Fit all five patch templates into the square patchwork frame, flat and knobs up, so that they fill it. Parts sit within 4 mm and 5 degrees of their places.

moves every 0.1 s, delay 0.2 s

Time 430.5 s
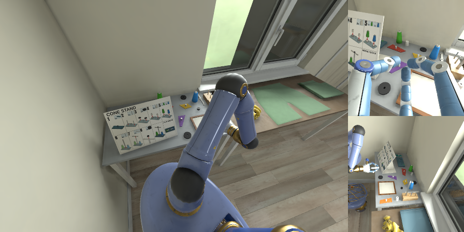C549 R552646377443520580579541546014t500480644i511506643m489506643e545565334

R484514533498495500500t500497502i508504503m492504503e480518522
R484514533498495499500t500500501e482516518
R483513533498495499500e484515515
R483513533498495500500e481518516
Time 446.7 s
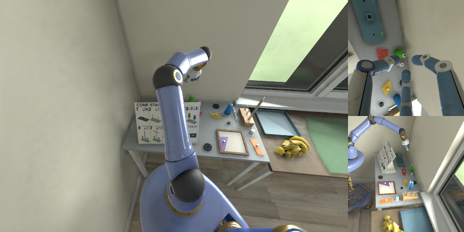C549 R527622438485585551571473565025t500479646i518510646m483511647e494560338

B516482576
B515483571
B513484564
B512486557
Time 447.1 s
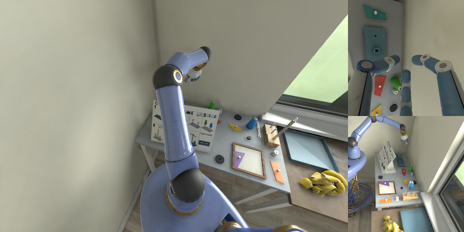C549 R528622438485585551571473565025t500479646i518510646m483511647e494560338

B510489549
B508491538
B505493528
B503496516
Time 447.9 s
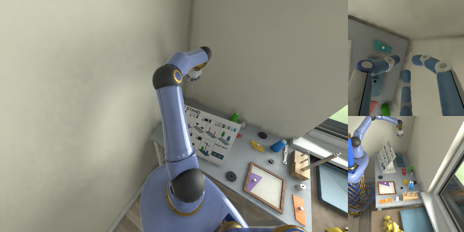C549 R528622438485585551571473565025t500479646i518510646m483511647e494560338

R500515501499500500500
R500529503498499499500
R500541504497499499500
R499548504497499499500
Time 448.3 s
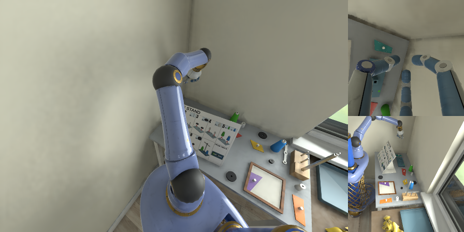C549 R527625439485585550571474565025t500479646i518510646m483511647e494561339

R499550504497498499500
R499550504496498499500
R500550505496498499500
R499550504496498498500
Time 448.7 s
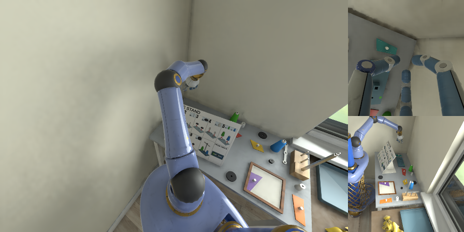C549 R527644440485588546569476568025t500479646i518510646m483511647e494569346

R499550504496498498500
R499550504496499499500
R499550503496499499500
R500549502497499499500
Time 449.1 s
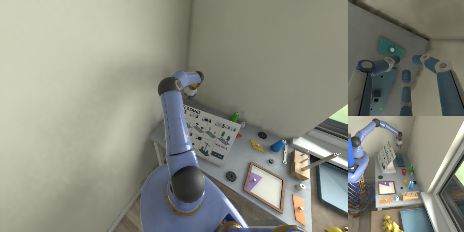C549 R527665442486591539566479572025t500479646i518510646m483511647e495581353

R500545502498499499500
R500534502499499499500
R500521501e500517505
R500509500
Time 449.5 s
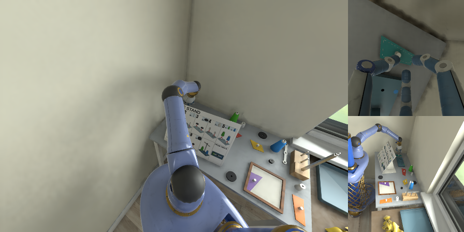C549 R527686443487593534565482574025t500479646i518510646m483511647e498594358

R499503500500500500500
hold
R500499500
hold
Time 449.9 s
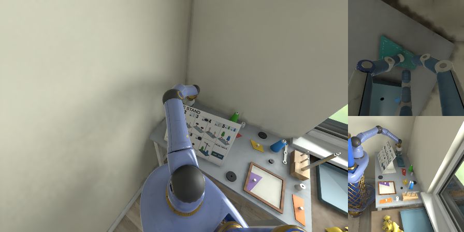C549 R527692444487593533564482575025t500479646i518510646m483511647e498599359

hold
hold
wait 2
R498507500
R497514500
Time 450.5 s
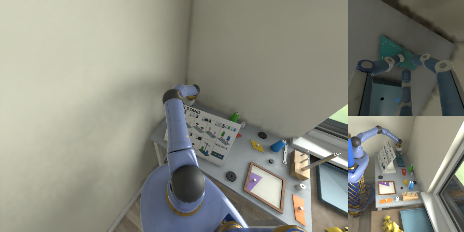C549 R527692444487593533564482575025t500479646i518510646m483511647e498599359

R498516500
R499513500
R500508500
R500506501
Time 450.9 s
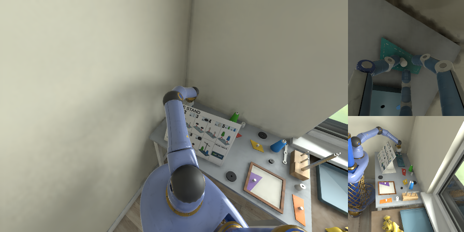C549 R526697444487593533564482575025t500479646i518510646m483511647e498601360

hold
hold
hold
Rt500502500i498499500m503498500
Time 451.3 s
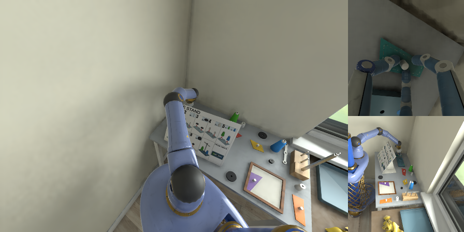C549 R526699444487593533564482575025t500479646i518510646m483511647e499604360

Rt500508500i493496500m504497500
Rt500510500i491495500m505497500
Rt500505500i496498500m505497500
Rt500504500i496498500m505497500
Rt500502499i497498499m504497498
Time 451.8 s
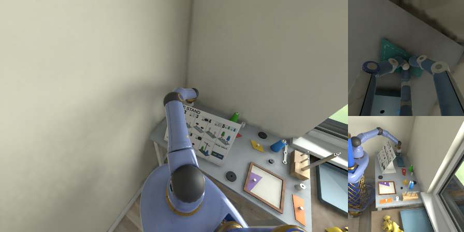C549 R526699444487593533564482575013t500487647i512507647m486508647e498603360

Rt500505497i493496496m507496495
Ri494497496m505497496
Rt500504498i495497497
Ri496498498
hold
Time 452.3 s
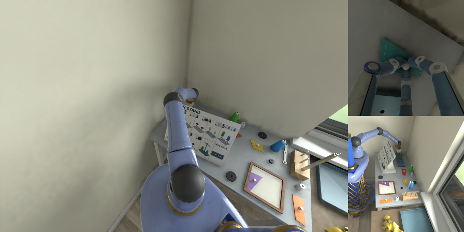C549 R526699444487593533564482575010t500487646i511506646m487508647e499603360

R500497500
R500494500
R500489500
R500486500
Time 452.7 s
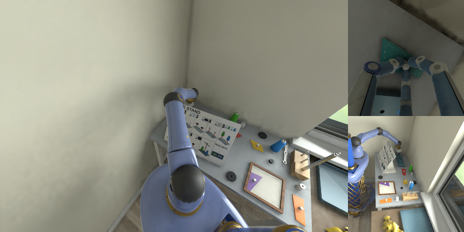C549 R526699444487593533564482575011t500487646i511506646m487508646e498603360

R500485500t500504498i495497497m505496497
R500487500m506496497
R500492499
Rt500505498
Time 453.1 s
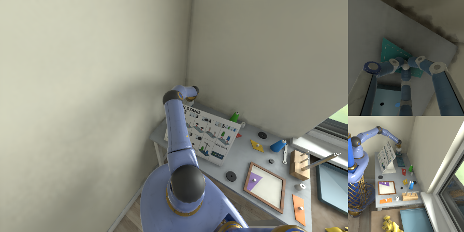C549 R526694444487593534564482575011t500487646i511506646m487507646e498600360

hold
hold
R505497496
R512493491t500504498i496497498
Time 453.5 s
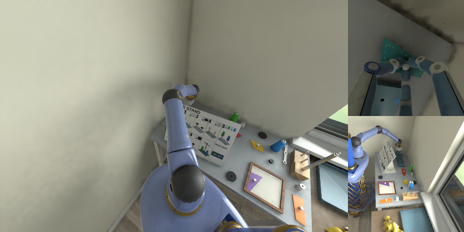C549 R526692444487593533564482575010t500488646i510506646m487507646e497598359

R522486483499500500500m505497497
R531482475498500501500
R537480470498500501500
R540480468498500501500m505497498
